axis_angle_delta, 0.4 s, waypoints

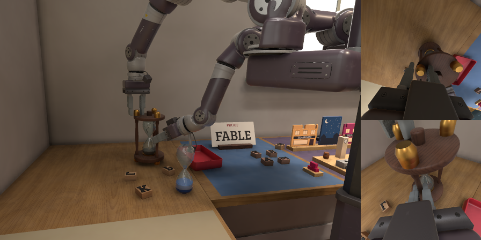R 476 249 107, 79 36 -50, 41 -91 0, 12. L 549 302 208, 1 0 -100, -19 -98 0, 35. Base. Camera -255 704 365, 77 -60 -21, -61 -79 3

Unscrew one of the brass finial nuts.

right position: 0.0 0.0 -0.1; rotation: 0.01 0.57 0.82 0.1; gripper: 0.0
left position: 0.0 0.0 -0.1; rotation: 0.01 0.00 -1.00 55.5
base: 0.0 0.0 0.0
